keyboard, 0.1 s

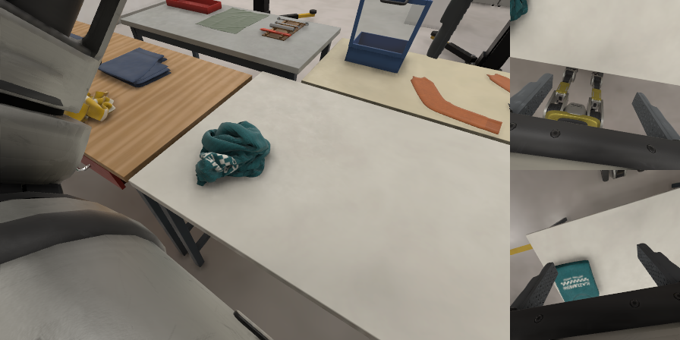R 410 -17 -84, 0 100 0, -82 0 57, 110. L 227 89 201, 0 100 0, 82 0 -57, 110. Base. Head 35 50. Camera 1350, 0 77 64, 100 0 0

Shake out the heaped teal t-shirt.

L> a17 f8 w9
